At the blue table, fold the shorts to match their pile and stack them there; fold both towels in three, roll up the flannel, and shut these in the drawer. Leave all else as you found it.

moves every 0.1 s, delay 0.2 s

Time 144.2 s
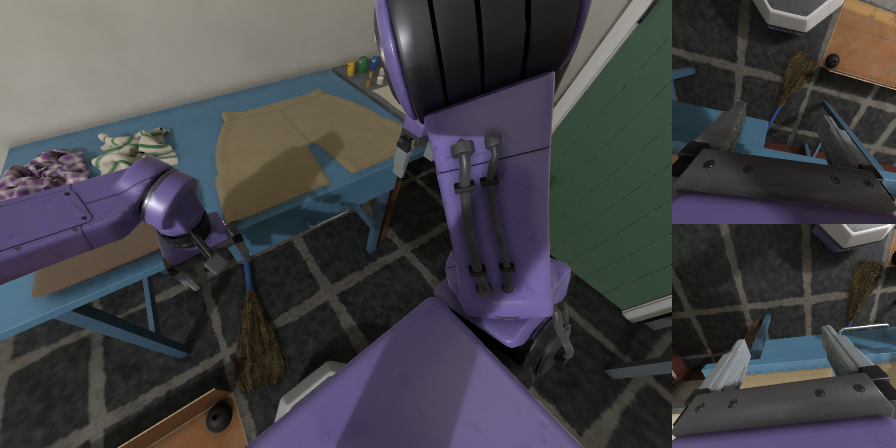C553 R549596368500600500418500443094e521510295 L445612307500600500418500443094e398537240 E465553

hold
E510498
E534495
E568489
E603484
E628479
E639478
E632479
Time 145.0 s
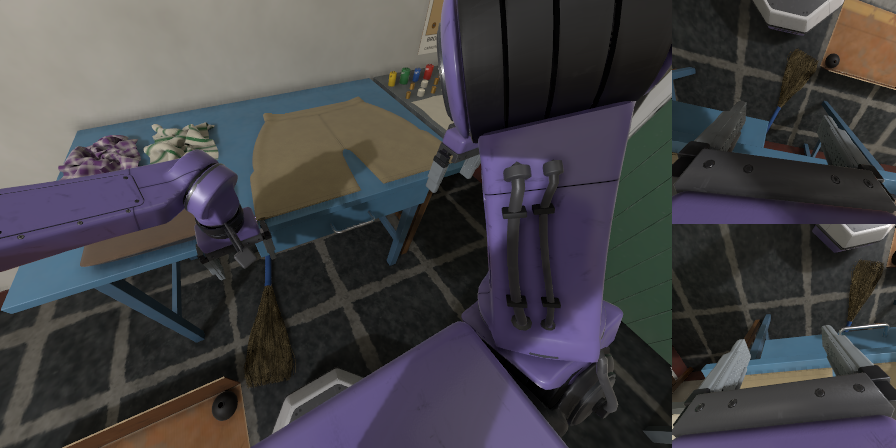C551 R575597355500600500408500461094e533511290 L461612316500600500408500460094e402537260 E477551

E609483
E572488
hold
hold
hold
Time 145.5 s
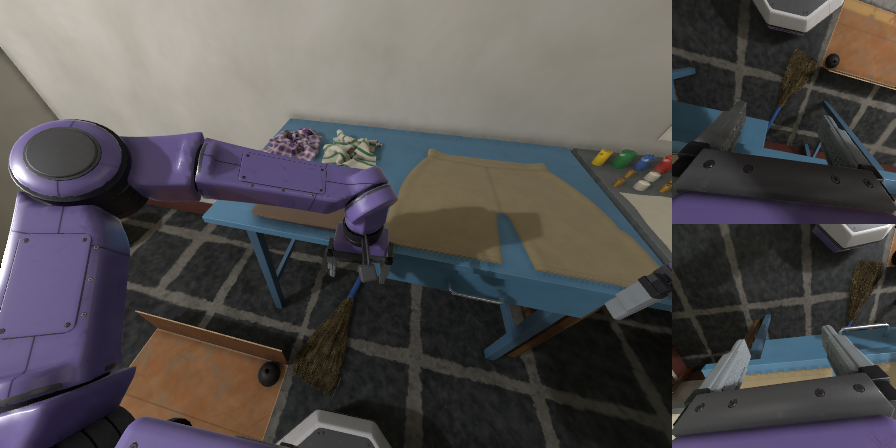C546 R633599289500600500402500521094e561512260 L517614323500600500402500521094e436539311 E512546

hold
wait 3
R500498500 L500498500
R500494500e500494500 L500494500e500494500
R500488500e500488500 L500488500e500488500
R500482500e500481500 L500482500e500482500
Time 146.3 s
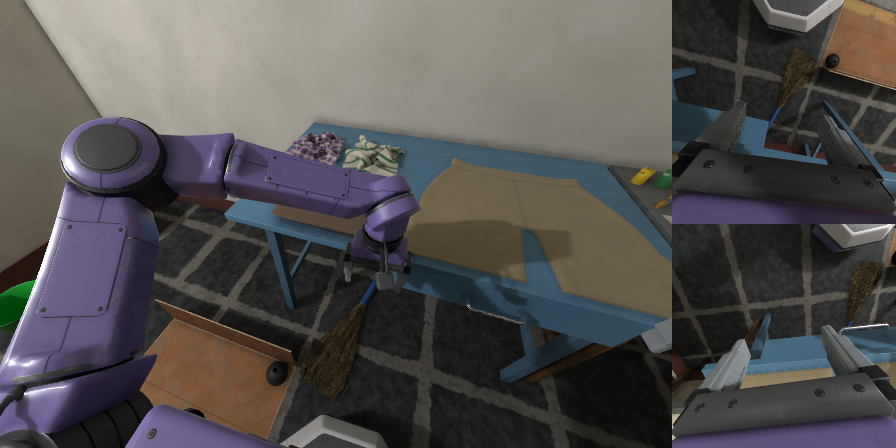C545 R636599281500600500403500526094e562513256 L522614322500600500403500526094e441539314 E515545

R500478500e500477500 L500478500e500478500
R500473500e499474499 L500473500e500474499
R500467500e499472498 L500467500e499471498
R500468499e499472498 L500468500e499471499
R500469499e499473499 L500469499e499472499
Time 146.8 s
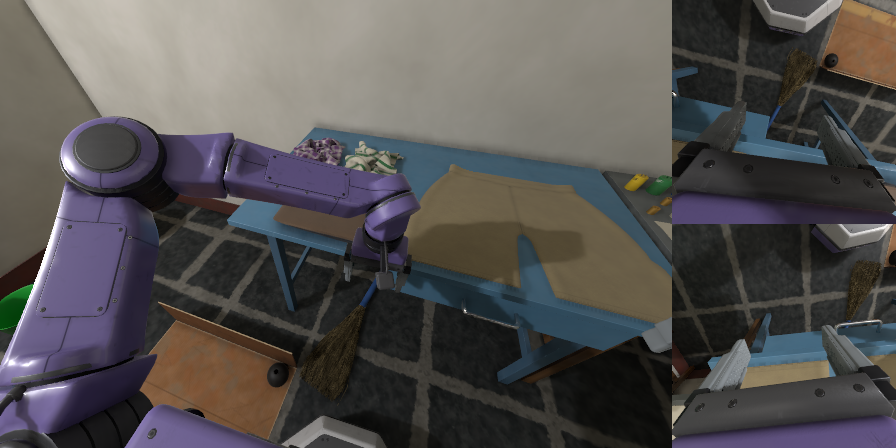C545 R636599281500600500403500526094e562513256 L522614322500600500403500526094e441539314 E515545

R500475500e500474501 L500474500e500474500
R500475500e500474501 L500475500e500474500
R500475500e500474500 L500475500e500474500
R499474500e500474500 L500475500e500474500
R499473500e500474499 L500473500e500474500
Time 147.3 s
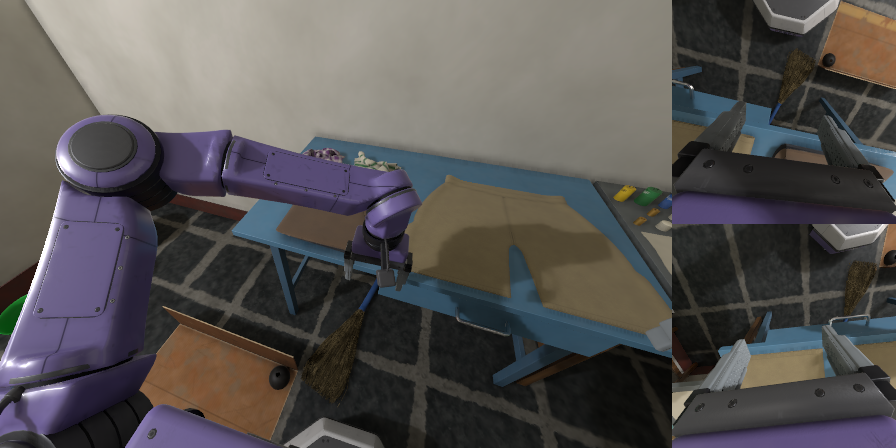C545 R636597281500600500403500526094e562512256 L522613322500600500403500526094e440539314 E515545

R500474500e500474500 L500474500e500474500
R500475500e500474500 L500475500e500474500
R500474500e500474500 L500474500e500474500
R500475500e500474500 L500474500e500474500
R500473500e500474500 L499473500e499474500
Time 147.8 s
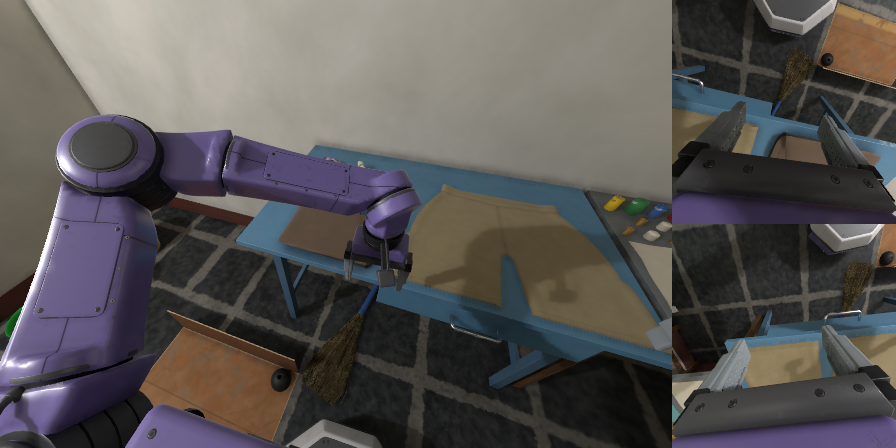C545 R636597281500600500403500526094e562512256 L522613322500600500403500526094e441539314 E515545

R500475500e500474501 L499475500e500475500
R500474500e500474501 L500475500e500474500
R500475500e500474501 L500475500e500474500
R500473500e500473500 L500473500e500474500
R500473500e500473500 L500473500e500473500
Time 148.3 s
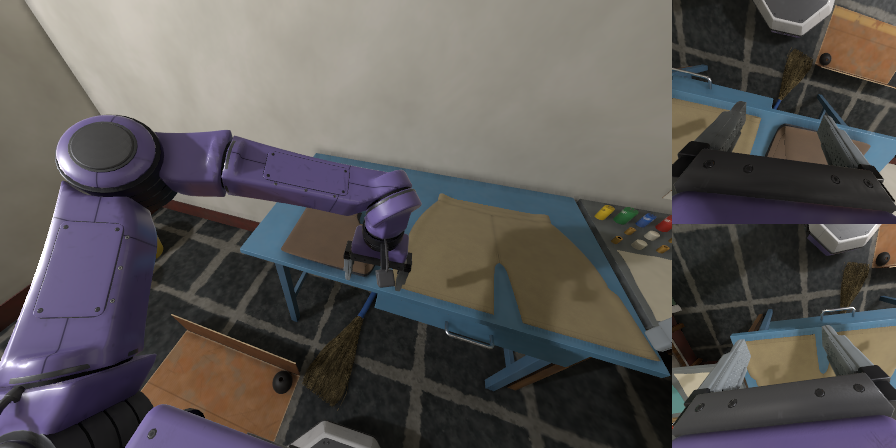C545 R636597281500600500403500526094e562512256 L522613322500600500403500526094e440539314 E515545

R500472500e500473499 L500472499e500473500
R500474500e500474500 L500474500e500474500
R500474500e500474500 L500474500e500474500
R500476499e500474501 L500476500e500475501
R500479500e501474502 L500479500e501475501
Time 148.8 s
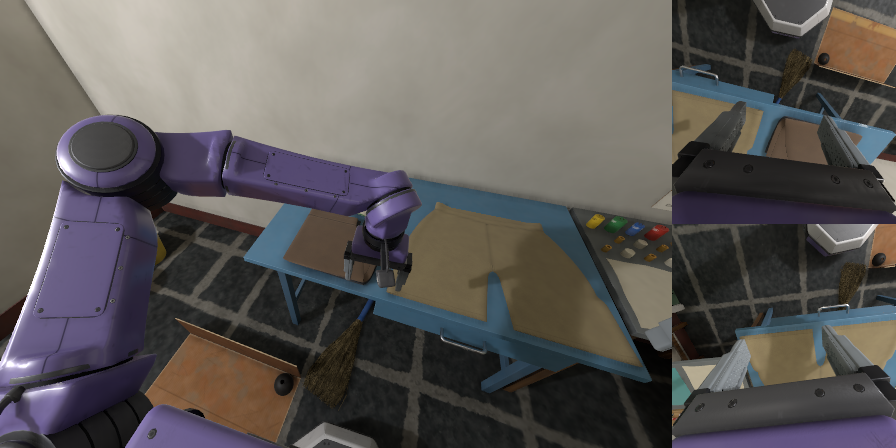C545 R636597281500600500403500526094e562512256 L522613322500600500403500526094e441539314 E515545

R499484500e501479502 L500484499e501480502
R499490500e501486501 L500490500e500487501
hold
hold
hold
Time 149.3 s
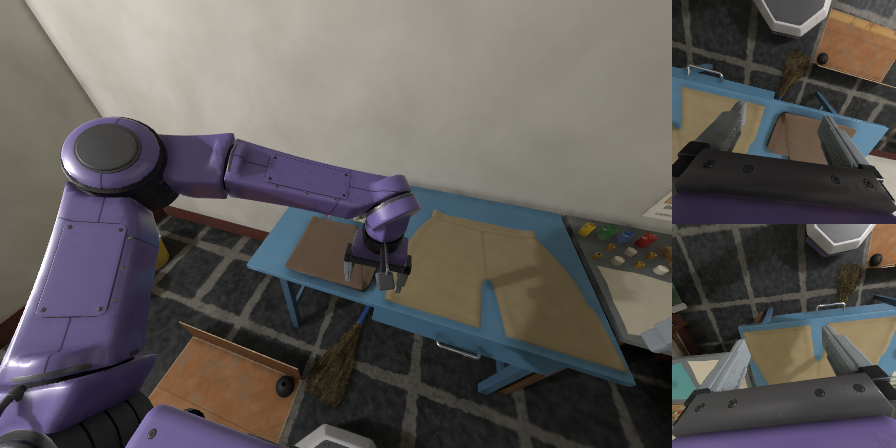C545 R636599281500600500403500526094e562513257 L522615322500600500403500526094e441539315 E515545

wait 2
L502499502501499499500
L505500506503498497500
L510500512506497494500
L516500517509496490500
L522499523511494487500
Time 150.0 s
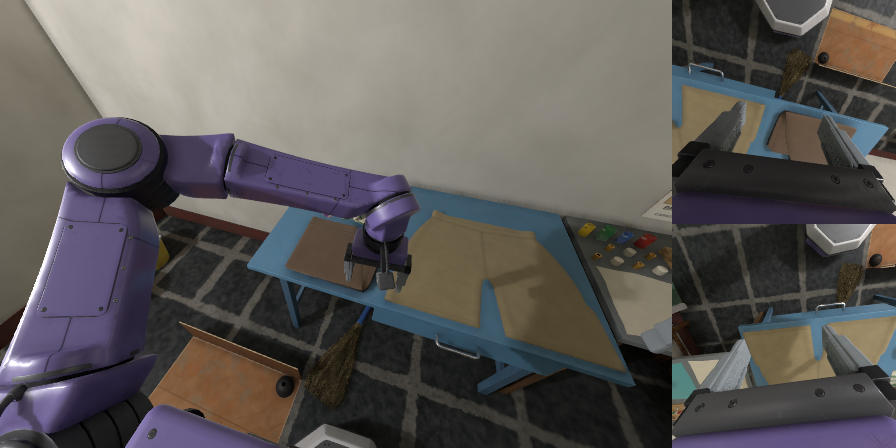C545 R636599281500600500403500526094e562513256 L523615323501600501403501525094e441540315 E515545

L527497527513493483500
L533493530514492479500
L539487532515492474500
L544481531514492470500
L547474528513494466500
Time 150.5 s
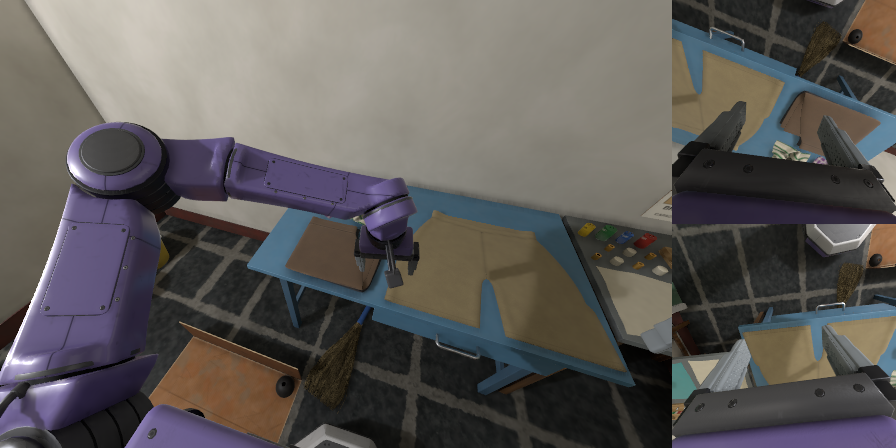C545 R636599281500600500403500526094e562513256 L532614332519596518403516518094e440541316 E515545

L549467522510496462500
L550460514508499459500e489519507
L549454504504503457500e489518506
L545449493501508457500e489517505
L539447479497514458500e488519505
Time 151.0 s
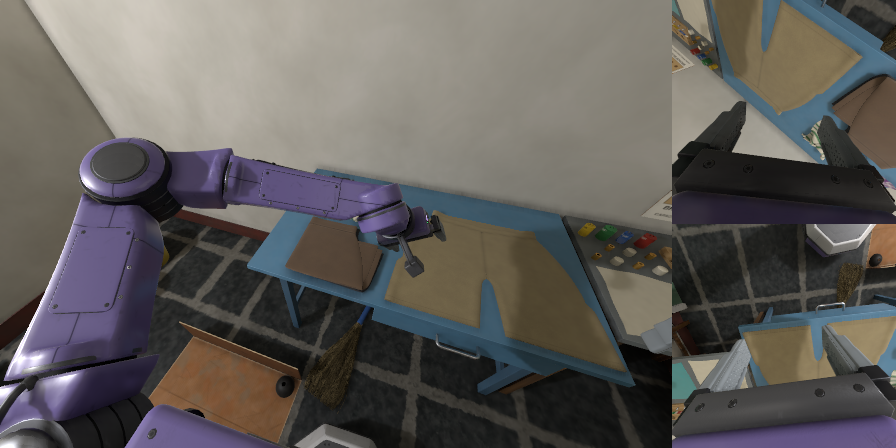C545 R636599281500600500403500526094e562513256 L552603343559572536420558516094e437548318 E515545

L530449466494520461500e487521505
L520455453491526466500e487523505
L504458452493530472500
R500500500 L485458464499531478500e474517499
L466460481505529485500e467514495
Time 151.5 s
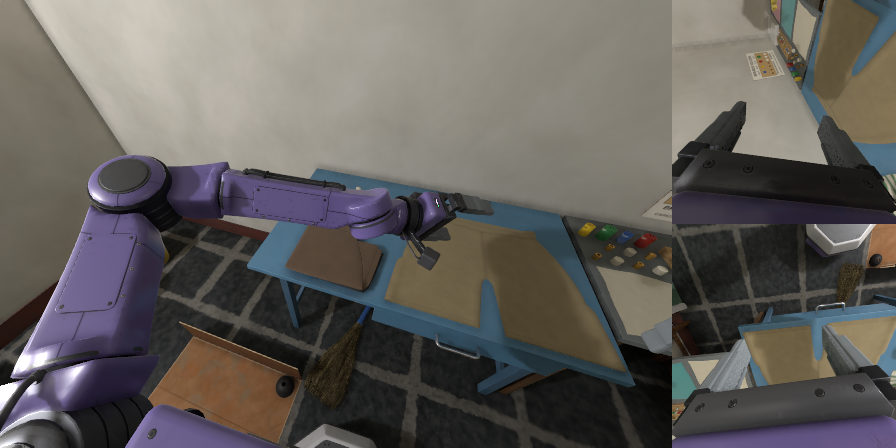C545 R636599281500600500403500526094e562513256 L567582334595527517469592523094e432555320 E515545

L451473492510527493500e463512492
L442492497512525503500e463511490
L436512503514522512500e463511488
L432529511515517521500e464510486
L427542521515511528500e466510485
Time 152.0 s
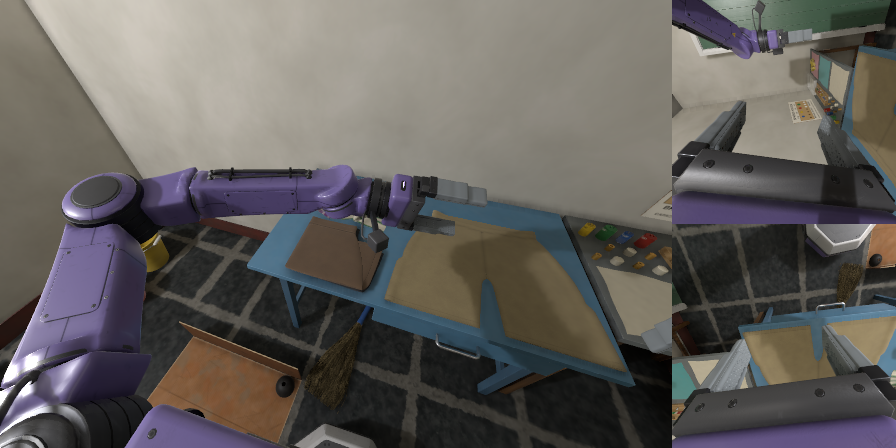C545 R636599281500600500403500526094e562513256 L554568325597509477499594534094e419561318 E515545

L421550530514505534500e468509484
L415554539514499537500e470508483
L410553546513493539500e473507483
L406549551513488540500e474506482
L403542552512484539500e476505482
